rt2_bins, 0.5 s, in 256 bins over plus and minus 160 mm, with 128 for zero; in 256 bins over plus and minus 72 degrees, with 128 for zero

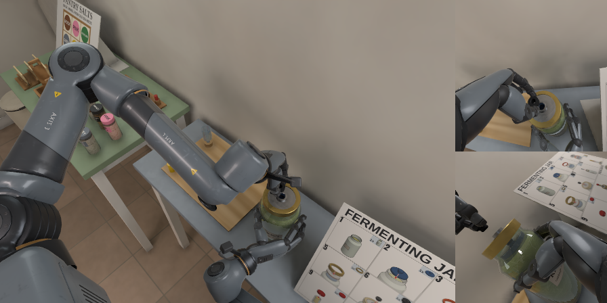R 544 61 909, 81 58 -8, 59 -81 1, 96, tips 17 -14 121, 29 109 122, 6 105 125, -18 104 121. L 549 82 1030, 8 -20 -98, -83 -55 4, 8, tips 16 -30 123, 25 -63 124, 6 -45 63, -14 -43 57. Base. Camera 244 -160 1630, 36 52 -77, 78 -62 -6

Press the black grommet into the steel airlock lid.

0 128 128 128 128 128 128 17 128 128 128 128 128 128 128 128 128 128 129 128 129 123 119 127 128 127 255 128 128 128 128 128 128 128 128 128 128 128 128 128 128 128
